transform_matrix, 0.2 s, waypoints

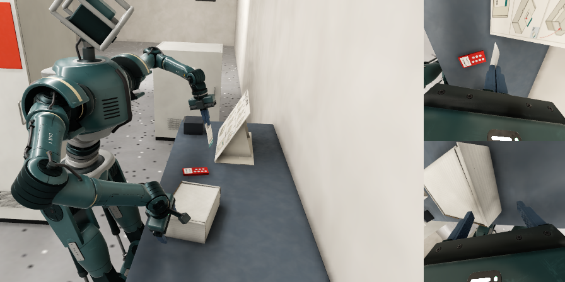R 353 -154 72, -1 52 -85, 2 -85 -52, 92. L 329 395 222, 27 1 -96, 96 0 27, 0. Base. Camera 679 -975 753, -21 89 -40, 97 25 4
right matrix: 1.000 0.019 -0.008 0.353 0.020 -0.851 0.525 -0.154 0.003 -0.525 -0.851 0.072; gripper: 0.092
left matrix: -0.003 0.964 0.267 0.329 1.000 0.001 0.006 0.395 0.005 0.267 -0.964 0.222; gripper: 0.000
base: 0.000 0.000 0.000

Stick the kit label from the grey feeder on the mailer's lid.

right matrix: 1.000 0.018 -0.009 0.353 0.020 -0.851 0.525 -0.154 0.002 -0.525 -0.851 0.072
left matrix: 0.015 0.962 0.274 0.351 1.000 -0.014 -0.003 0.333 0.001 0.274 -0.962 0.227
